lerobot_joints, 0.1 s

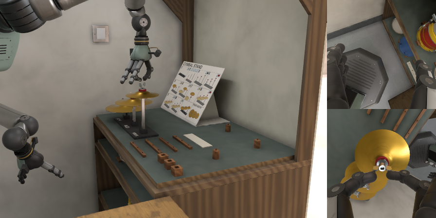R joints 126 49 -135 101 -70 19 -37, 528 -357 1054, -1 0 -100, -99 12 1, 15, tips 0 -17 129, 23 102 129, 0 16 130, -23 100 131. L joints 15 -4 -94 81 -71 -107 -83, 208 -81 712, 53 15 -83, 37 -93 6, 126, tips 0 76 145, 23 -74 147, 0 -74 147, -23 -74 147. Torso joints 804. Base. Camera -594 -1017 1254, 87 44 -24, 45 -89 -1
{"right_j1.pos": 125.8, "right_j2.pos": 49.1, "right_j3.pos": -134.8, "right_j4.pos": 100.7, "right_j5.pos": -70.1, "right_j6.pos": 19.3, "right_j7.pos": -37.5, "right_grip.pos": 12, "right_thumb_x.pos": 0.0, "right_thumb_y.pos": -17.4, "right_thumb_z.pos": 128.8, "right_index_x.pos": 23.0, "right_index_y.pos": 102.5, "right_index_z.pos": 129.2, "right_middle_x.pos": 0.0, "right_middle_y.pos": 15.7, "right_middle_z.pos": 130.4, "right_ring_x.pos": -23.0, "right_ring_y.pos": 100.2, "right_ring_z.pos": 131.3, "left_j1.pos": 15.4, "left_j2.pos": -3.9, "left_j3.pos": -94.4, "left_j4.pos": 81.5, "left_j5.pos": -70.7, "left_j6.pos": -107.2, "left_j7.pos": -82.8, "left_grip.pos": 100, "left_thumb_x.pos": 0.0, "left_thumb_y.pos": 75.7, "left_thumb_z.pos": 144.9, "left_index_x.pos": 23.0, "left_index_y.pos": -74.0, "left_index_z.pos": 146.6, "left_middle_x.pos": 0.0, "left_middle_y.pos": -74.0, "left_middle_z.pos": 146.6, "left_ring_x.pos": -23.0, "left_ring_y.pos": -74.0, "left_ring_z.pos": 146.6, "t1.pos": 803.8, "forward.pos": 0.0, "left.pos": 0.0, "turn_left.pos": 0.0}

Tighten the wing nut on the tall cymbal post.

{"right_j1.pos": 126.6, "right_j2.pos": 48.6, "right_j3.pos": -136.3, "right_j4.pos": 100.9, "right_j5.pos": -69.1, "right_j6.pos": 19.7, "right_j7.pos": -66.6, "right_grip.pos": 12, "right_thumb_x.pos": 0.0, "right_thumb_y.pos": -17.2, "right_thumb_z.pos": 128.6, "right_index_x.pos": 23.0, "right_index_y.pos": 102.5, "right_index_z.pos": 129.1, "right_middle_x.pos": 0.0, "right_middle_y.pos": 15.9, "right_middle_z.pos": 130.3, "right_ring_x.pos": -23.0, "right_ring_y.pos": 103.5, "right_ring_z.pos": 128.1, "left_j1.pos": 15.3, "left_j2.pos": -3.8, "left_j3.pos": -94.3, "left_j4.pos": 81.6, "left_j5.pos": -70.8, "left_j6.pos": -107.3, "left_j7.pos": -82.9, "left_grip.pos": 100, "left_thumb_x.pos": 0.0, "left_thumb_y.pos": 75.7, "left_thumb_z.pos": 144.9, "left_index_x.pos": 23.0, "left_index_y.pos": -74.0, "left_index_z.pos": 146.6, "left_middle_x.pos": 0.0, "left_middle_y.pos": -74.0, "left_middle_z.pos": 146.6, "left_ring_x.pos": -23.0, "left_ring_y.pos": -74.0, "left_ring_z.pos": 146.6, "t1.pos": 803.3, "forward.pos": 0.0, "left.pos": 0.0, "turn_left.pos": 0.0}
